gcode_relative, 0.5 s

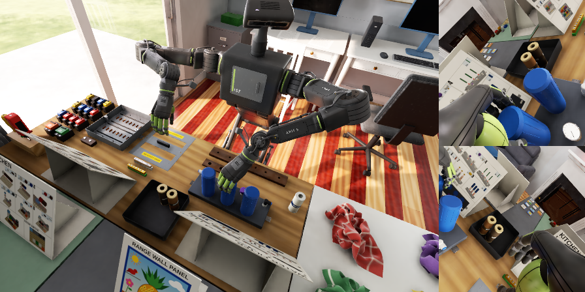R 430 -210 268, 0 -1 -100, 97 26 0, 52, tips 15 13 124, 21 80 126, 4 81 125, -12 81 122, -28 83 109. L 488 111 168, 0 0 -100, -87 50 0, 51, tips 16 -14 124, 21 -80 126, 4 -81 125, -13 -73 121, -28 -77 109. Base. Camera 964 272 891, -63 -28 -72, -46 89 5

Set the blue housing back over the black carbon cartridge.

T1 G91 G1 X0.1 Y-0.4 Z-0.1 A0.0 B0.0 C0.0 S52.1
T2 G91 G1 X-0.6 Y0.2 Z-0.1 A0.3 B0.0 C-23.8 S36.8
T2 M100 (ring) 0.8 -1.6 -0.2
